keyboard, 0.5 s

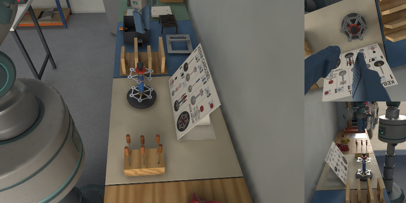R -25 490 838, 3 100 2, 51 -3 86, 28. Base. Camera 944, 0 75 66, 100 -1 0

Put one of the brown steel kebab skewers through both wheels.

> d20 f51 s104 k1 q19 l6
